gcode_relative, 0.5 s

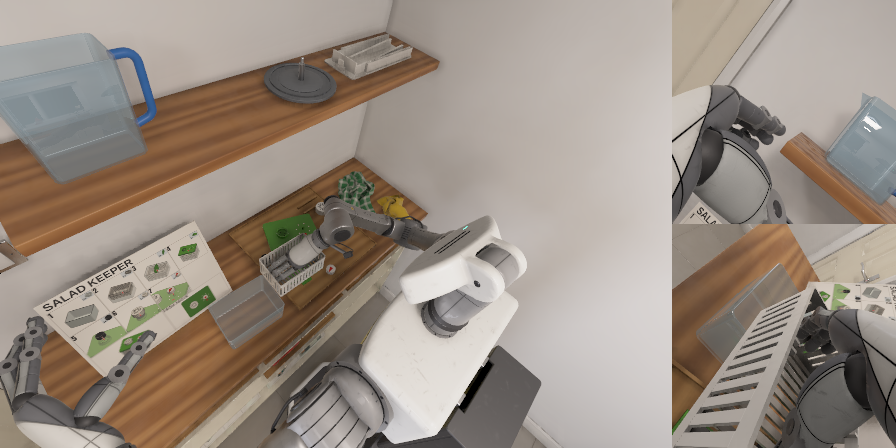R 469 -44 166, 37 -3 -93, 5 100 -1, 104, tips 8 -20 127, 25 135 118, 7 131 122, -11 136 115. L 362 411 635, 77 -62 -16, -64 -73 -24, 104, tips 9 10 133, 25 -112 135, 6 -113 135, -11 -113 131. Base. Camera 91 331 1083, 35 -52 -78, -70 -70 15

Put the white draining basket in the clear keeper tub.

T1 G91 G1 X3.6 Y114.0 Z-1.3 A0.0 B-0.2 C-1.2 S103.7
T1 M100 (thumb) 0.0 -0.1 -2.0
T1 M100 (middle) 0.0 1.2 0.2
T2 G91 G1 X-0.1 Y0.3 Z-0.1
